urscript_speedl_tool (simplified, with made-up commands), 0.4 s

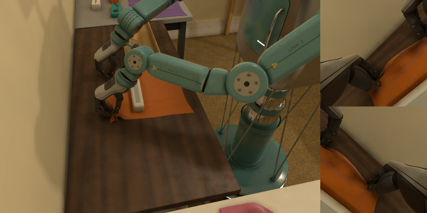R -192 593 758, 2 100 0, -98 2 -17, 0, tips 15 40 125, 24 49 125, 4 50 124. L -158 593 573, 1 100 0, 99 -1 17, 7, tips 15 -33 125, 21 -54 126, 4 -57 125. Base. Camera 608, 0 71 71, 100 0 0

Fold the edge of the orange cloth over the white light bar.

right: speedl(in_tool([0.000, 0.000, 0.000, 0.00, 0.00, 0.00]), a=5)
right: rq_move(255)
right: set_thumb([0.000, 0.000, 0.000])
right: set_index([0.000, 0.000, 0.000])
right: set_middle([0.000, 0.000, 0.000])
left: speedl(in_tool([0.000, 0.011, 0.001, -0.04, 0.00, 0.00]), a=5)
left: rq_move(255)
left: set_thumb([-0.002, -0.016, 0.001])
left: set_index([0.000, 0.009, -0.002])
left: set_middle([0.000, 0.016, 0.000])
set_base([0.000, 0.000, 0.000])
